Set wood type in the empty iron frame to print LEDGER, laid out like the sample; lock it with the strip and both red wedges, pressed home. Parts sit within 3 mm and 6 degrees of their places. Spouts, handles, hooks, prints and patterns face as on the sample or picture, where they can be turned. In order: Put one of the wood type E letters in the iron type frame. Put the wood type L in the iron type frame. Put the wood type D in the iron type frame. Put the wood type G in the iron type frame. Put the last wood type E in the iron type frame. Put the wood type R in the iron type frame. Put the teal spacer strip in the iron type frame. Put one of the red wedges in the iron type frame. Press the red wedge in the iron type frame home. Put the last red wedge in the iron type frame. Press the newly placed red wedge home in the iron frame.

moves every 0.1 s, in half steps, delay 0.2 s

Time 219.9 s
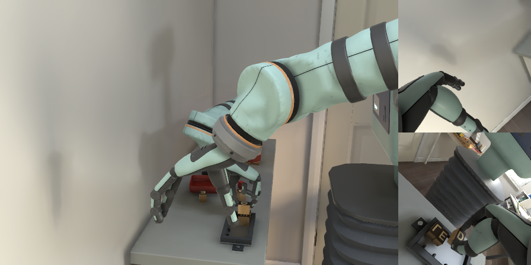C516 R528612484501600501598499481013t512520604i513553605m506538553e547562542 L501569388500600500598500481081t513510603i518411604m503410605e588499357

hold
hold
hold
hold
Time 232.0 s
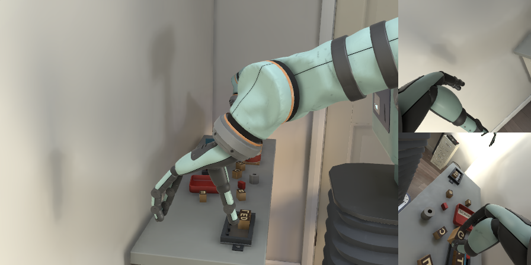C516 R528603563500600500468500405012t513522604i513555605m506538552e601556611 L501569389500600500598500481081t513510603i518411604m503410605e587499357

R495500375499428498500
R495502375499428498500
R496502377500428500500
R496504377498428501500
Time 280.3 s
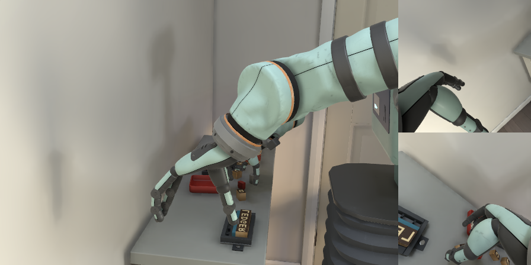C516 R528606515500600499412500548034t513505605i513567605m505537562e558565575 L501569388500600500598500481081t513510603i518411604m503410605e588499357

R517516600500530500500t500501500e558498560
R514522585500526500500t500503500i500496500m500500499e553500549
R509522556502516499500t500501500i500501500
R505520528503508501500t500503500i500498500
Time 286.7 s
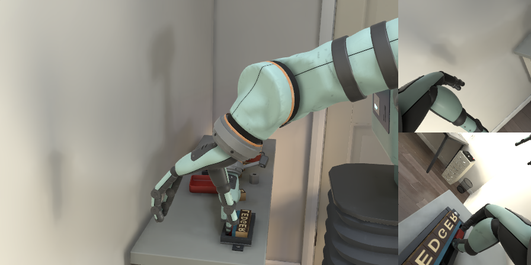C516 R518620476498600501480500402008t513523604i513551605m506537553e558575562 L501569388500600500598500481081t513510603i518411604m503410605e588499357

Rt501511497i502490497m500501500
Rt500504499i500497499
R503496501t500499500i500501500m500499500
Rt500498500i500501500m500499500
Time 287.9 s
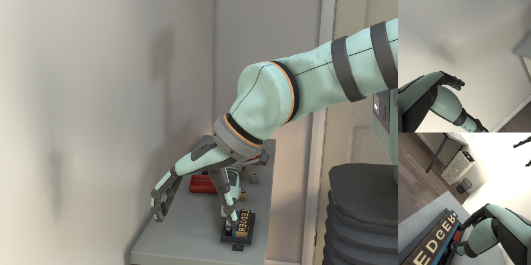C516 R518618476498600501480500402016t513519604i513558605m506536556e558574562 L501569388500600500598500481081t513510603i518411604m503410605e588499357

hold
hold
R506486508514500495500
R507478517528500491500
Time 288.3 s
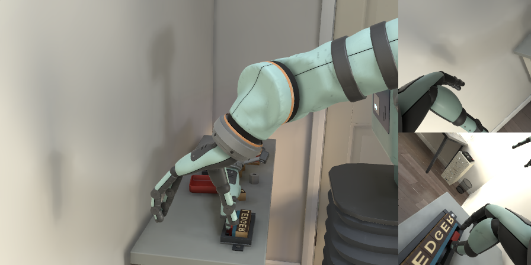C516 R518617476498600501480500402015t513519604i513559605m506536562e557573563 L501569388500600500598500481081t513510603i518411604m503410605e588499357

R508486519532498490500
R507496517530498491500
R506504513520500494500
R505508507
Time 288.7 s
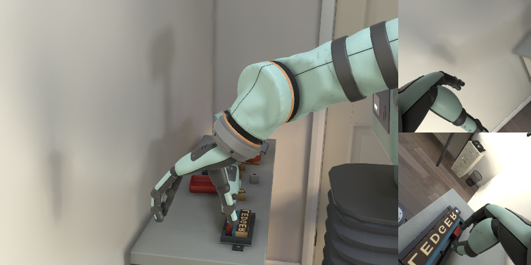C516 R519615480503598520482520404015t513519604i513559605m506536562e552566560 L501569388500600500598500481081t513510603i518411604m503410605e588499357

R502508503
R501510502
R501516502i500502500
R502522503
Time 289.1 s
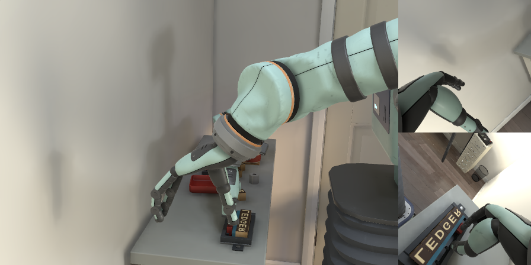C516 R520616481505597525482526405014t513519604i513557605m506536562e551564558 L501569388500600500598500481081t513510603i518411604m503410605e588499357

R502526506i499506501
R501530509
Ri498510503
R502526513i498513505
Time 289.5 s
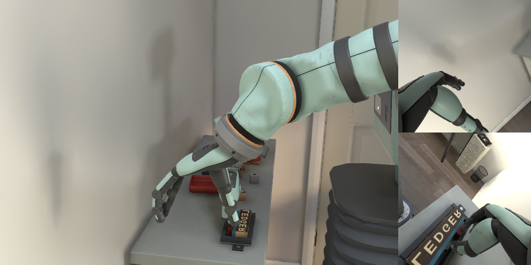C516 R520618479505597524482525405012t513519604i514552602m506536562e551565557 L501569388500600500598500481081t513510603i518411604m503410605e587499357

Ri498515505
Ri498518505
R502524513i498520505
R503510508i497521505
R504494502i497523504
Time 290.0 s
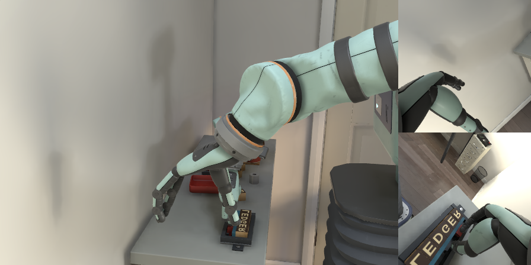C516 R520618479505597524482524405011t513520604i514551603m506536562e551565557 L501569388500600500598500481081t513510603i518411604m503410605e587499357

R502484499
R501470497503500501500i498520500
R502448496501500502500i499509499
R506430498498500501500i501491499
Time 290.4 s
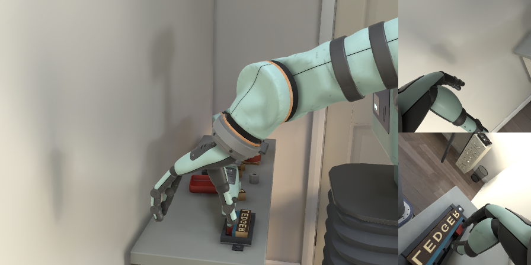C516 R519615480505597525482526405021t513520604i511569607m506536562e550563557 L500569389500600500598500481081t513510603i518411604m503410605e587499357

R507438503497500499500i502486499
R502458503497500499500
R499478503i501494499
R501492502
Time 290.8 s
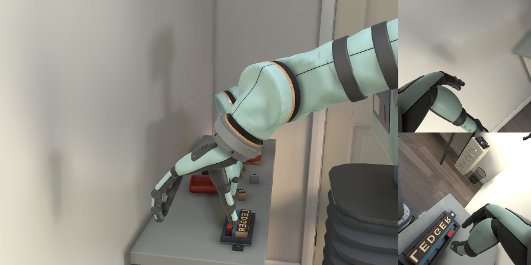C516 R520603479505597524482525405017t513519604i512563606m506536562e548556558 L501569388500600500598500481081t513510603i518411604m503410605e588499357

hold
hold
hold
hold
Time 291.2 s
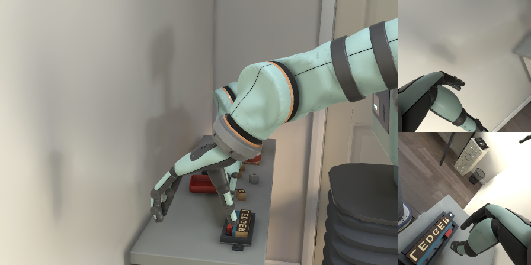C516 R520601479505597524482525405016t513520604i513559605m506536562e547555559 L501569388500600500598500481081t513510603i518411604m503410605e588499357

B500497500
B500488500
B501475500
B501462500
B501451500
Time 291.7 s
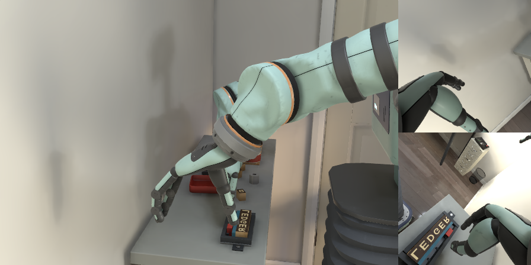C516 R520601481505597525482525405016t513520604i513559605m506536562e548555564 L501570390500600501598500481081t513510603i518411604m503410605e588499363

B501444499
B501440499
B501438500
B501440500
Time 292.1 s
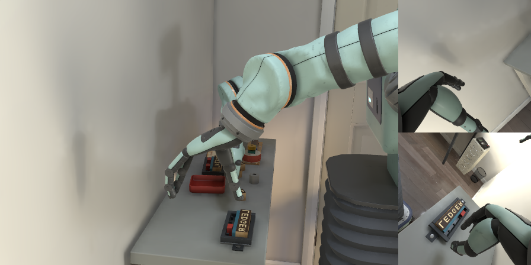C516 R524601505505597524482524405016t513520604i513559605m506536562e553555588 L505568414500600500598500481081t513510603i518411604m503410605e592499386

B501445499
B501453499
B501464500
B500476500
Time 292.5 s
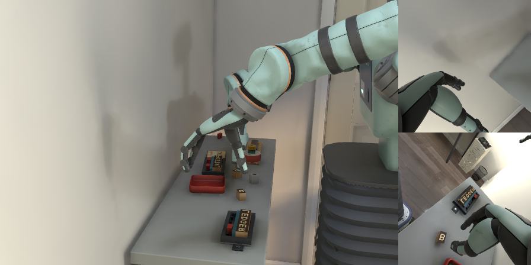C516 R528601527505597524482524405016t513520604i513559605m506536562e556555606 L509569437500600500598500481081t513510603i518411604m503410605e596499405

B500489500
hold
hold
hold
